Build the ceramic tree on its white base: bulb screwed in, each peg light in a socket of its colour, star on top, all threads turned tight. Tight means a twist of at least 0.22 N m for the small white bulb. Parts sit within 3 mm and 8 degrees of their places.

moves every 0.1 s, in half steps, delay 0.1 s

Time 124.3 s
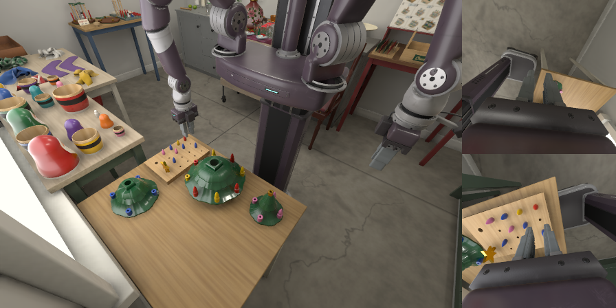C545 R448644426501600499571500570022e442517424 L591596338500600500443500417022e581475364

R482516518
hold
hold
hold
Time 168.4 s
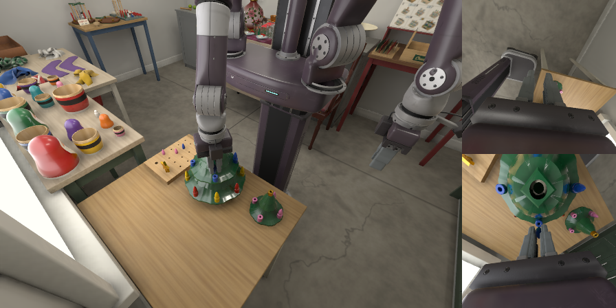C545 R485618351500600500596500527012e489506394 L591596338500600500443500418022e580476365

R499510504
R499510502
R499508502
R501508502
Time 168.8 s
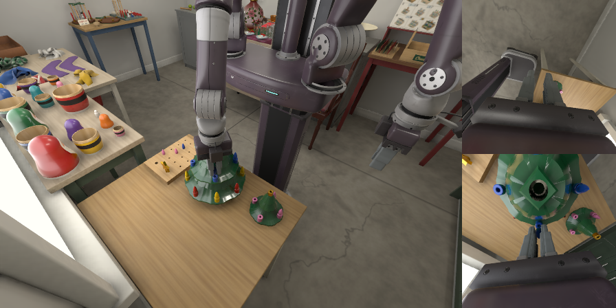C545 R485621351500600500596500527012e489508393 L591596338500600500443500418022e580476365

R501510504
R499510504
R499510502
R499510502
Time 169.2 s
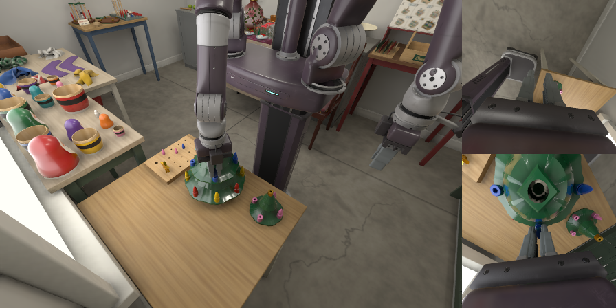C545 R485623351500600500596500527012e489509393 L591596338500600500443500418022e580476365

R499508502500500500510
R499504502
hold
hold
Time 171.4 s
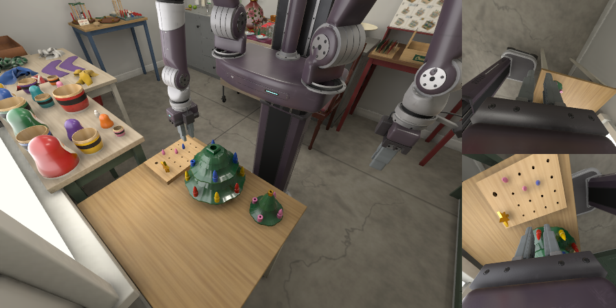C545 R454629401501600500574500568022e462503413 L591596338500600500443500417022e580476365

R458570571499482502500
R462570566500484500500e429564515
R473558550500488500500e444556513
R481542530499492502500
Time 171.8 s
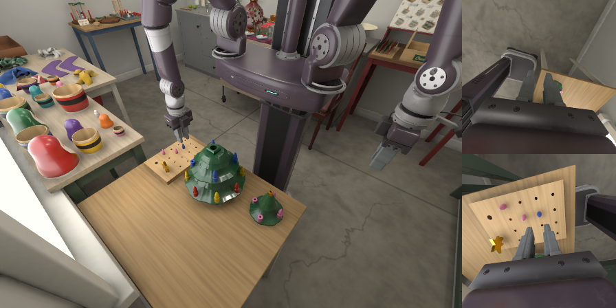C545 R447643414501600500566499576022e448516416 L591596338500600500443500417022e580476365

R492522514
R500508506
hold
hold
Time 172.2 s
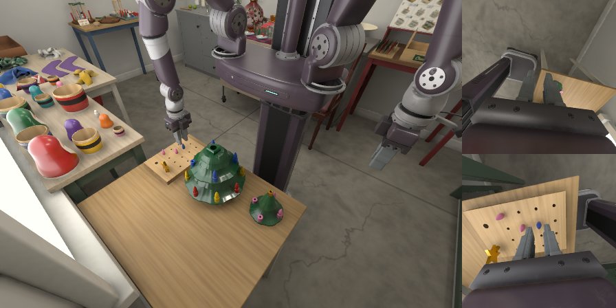C545 R446647416500600500564500577022e446519417 L591596338500600500443500418022e580476365

hold
hold
hold
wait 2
R500516500
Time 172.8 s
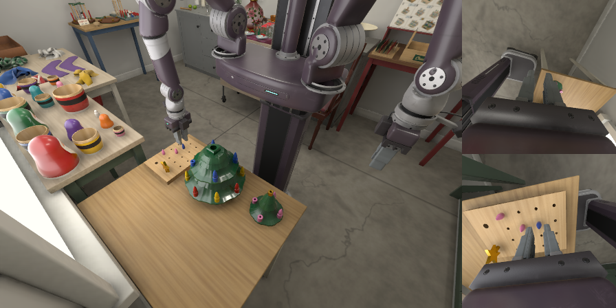C545 R446647416500600500564500576022e447519417 L591596338500600500443500418022e580476365

R500532500
R501540502
R501536502
R499522502
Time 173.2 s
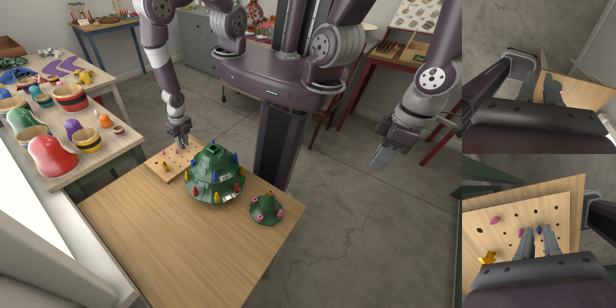C545 R446653416500600500564500576022e445525416 L591596338500600500443500418022e580476365

R499508502
hold
hold
R502498501500500500487
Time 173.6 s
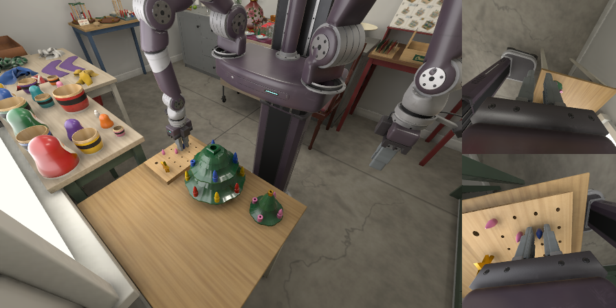C545 R446656416500600500564500576022e445528415 L591596338500600500443500418022e580476365

hold
hold
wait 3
R499478502
R502452499500498500500
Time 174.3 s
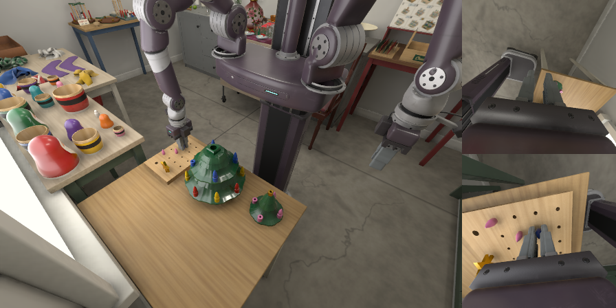C545 R446655416500600500564500576012e445526416 L591596338500600500443500418022e580476365

R509428484500492500500
R516416465500486500500
R526420441500478500500e545424467 Le499500502
R533430424501472498500e556438464
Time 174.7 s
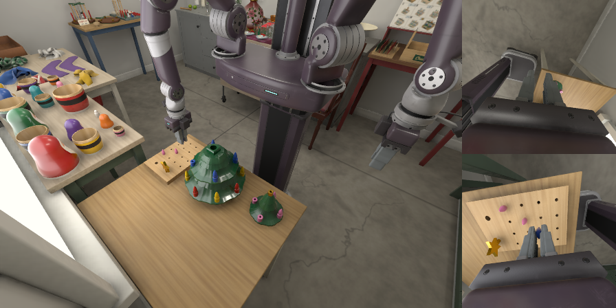C545 R447642412499600500560501580012e451514415 L591596338500600500443500418022e580476365

R536442413501466498500e565454471
R537448409500464500500
R540450405500464500500
R541450408501466498500
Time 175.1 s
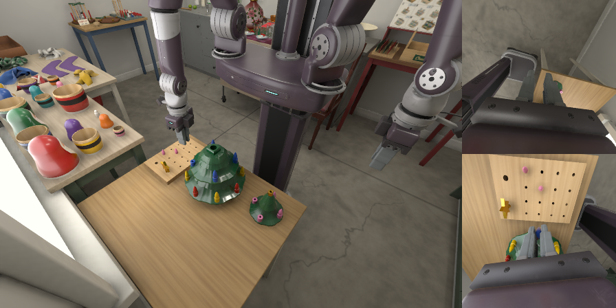C545 R455627391499600500537500593012e467502407 L591596338500600500443500418022e580476365

R541452408499466498500
R538458411499466498500
R531476430499472498500
R520492452498480499500
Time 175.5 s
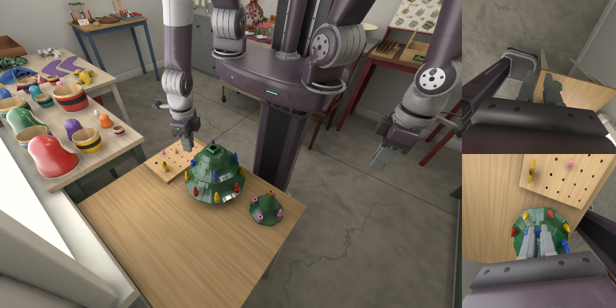C545 R463618372500600501513500599012e475499402 L591596338500600500443500418022e580476365

R511498476
hold
hold
hold
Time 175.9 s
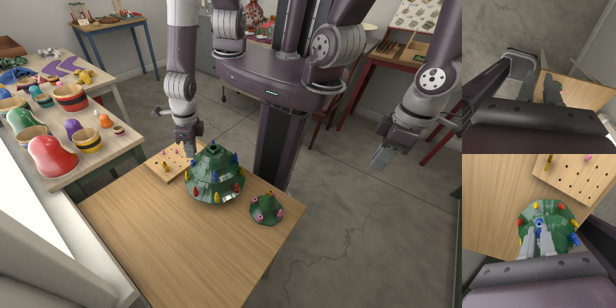C545 R465618367500600500507500600012e476500401 L591596338500600500443500418022e580476365

hold
hold
hold
R499502502
R499506504
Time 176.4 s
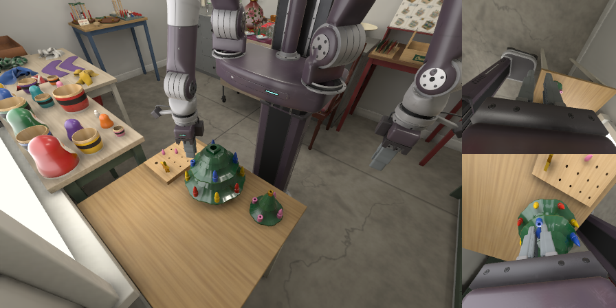C545 R465618367500600500507500600012e476500401 L591596338500600500443500418022e580476365

R499510504
R497510503
R498510501
R499510502
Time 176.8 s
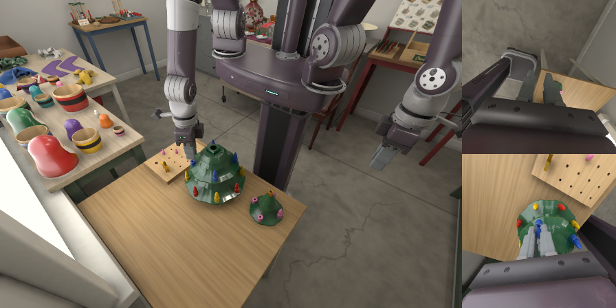C545 R465621367500600500507500600012e476502400 L591596338500600500443500418022e580476365

R501510502
R501510504
R499510504
R499510502
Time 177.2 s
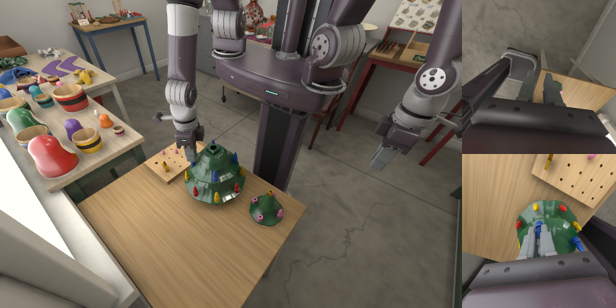C545 R465623367500600500507500600012e475503399 L591596338500600500443500418022e580476365

R499510502
R499508502500500500510
R499504504
hold
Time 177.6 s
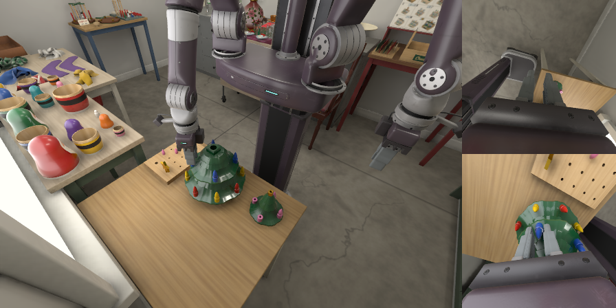C545 R465625367500600500507500600022e475505398 L591596338500600500443500418022e580476365

hold
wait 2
R499480502
R502458501
R515438498
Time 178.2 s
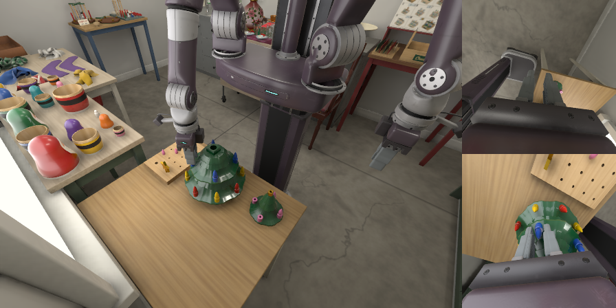C545 R465622367500600500507500600022e476502400 L591596338500600500443500418022e580476365

R531430492
R558442481501504498500
R581466472501506498511
R591488466500506500500
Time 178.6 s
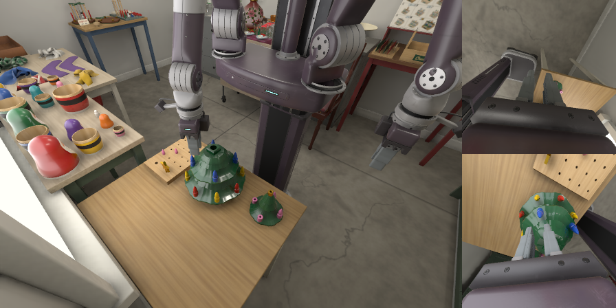C545 R474610364500600500509500600027e484495402 L591596338500600500443500418022e580476365

R594502463500506500500
R596514465501506498500
R593520467501506498500
R591526468499506498500
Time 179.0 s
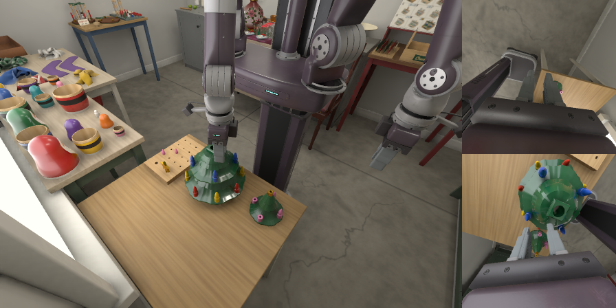C545 R492611357499600500513500599033e493497399 L591596338500600500443500418022e580476365

R591534466499506498500
R589540467
R586544469499504498500
R584548470498506499500
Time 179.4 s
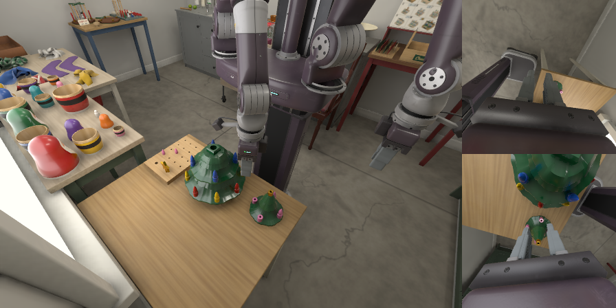C545 R513619349500600501517499599033e507509392 L591596338500600500443500418022e580476365

R577548472498506499500
R556544481
R534534489499502498500
R516520496
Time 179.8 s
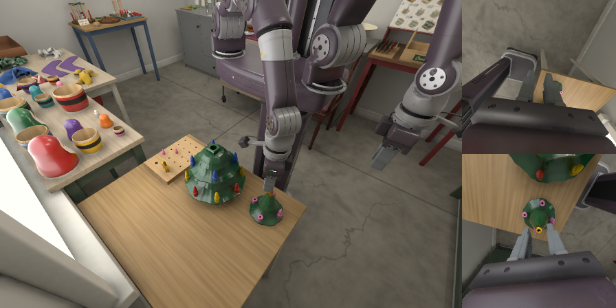C545 R527629343499600501520499598033e515520388 L592596338500600500443500418022e580476365

hold
hold
hold
hold
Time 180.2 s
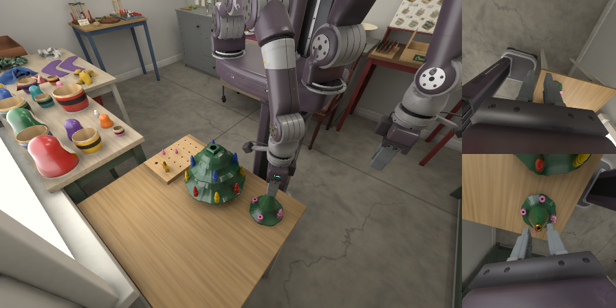C545 R529630343500600500521500598033e515521388 L591596338500600500443500418022e580476365

hold
hold
R499508502500502500500
R500520500
R500524500
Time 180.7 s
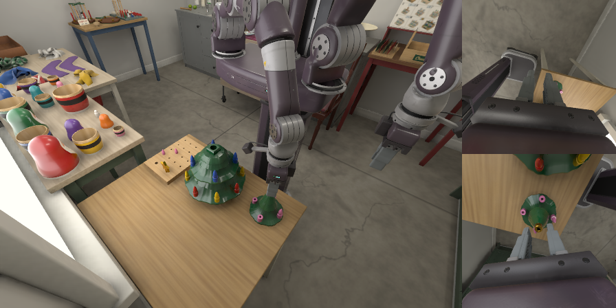C545 R529633343500600500522500598033e515523387 L591596338500600500443500418022e580476365

R499522502
R499514502
R499506502
R499500502
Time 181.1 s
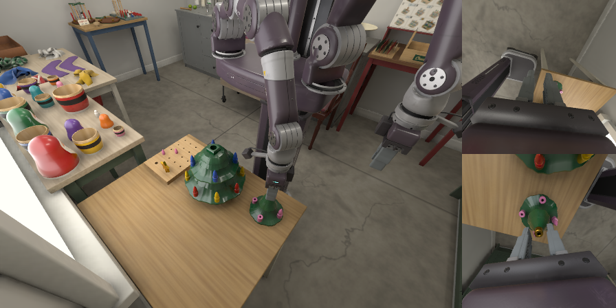C545 R529636342500600501522499598033e515526387 L591596338500600500443500418022e580476365

R499500502498500499467
R499498502
hold
hold
